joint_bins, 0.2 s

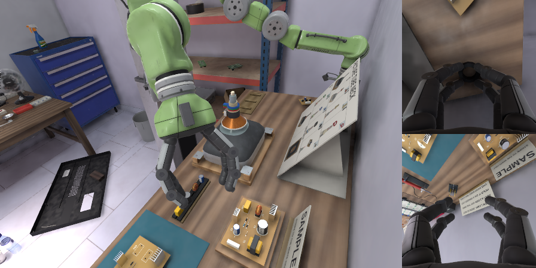R joints 36 -7 45 93 43 -123 -47, 485 -492 289, 43 -31 -85, 59 81 0, 60, tips 18 -38 147, 18 38 147, -18 38 147, -18 -38 147. L joints 16 29 20 30 29 -94 -90, 586 336 23, 0 -1 -100, 21 98 -1, 18, tips 18 16 146, 18 -18 146, -18 -18 146, -18 19 146. Torso joints 776. Base. Camera 642 -648 557, -55 59 -59, 79 60 -13

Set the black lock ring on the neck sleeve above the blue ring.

128 128 128 128 128 128 128 120 128 128 128 128 128 128 128 128 128 128 128 128 128 128 128 128 128 128 128 6 128 123 126 128 134 125 128 133 125 128 122 125 128 128 128 128
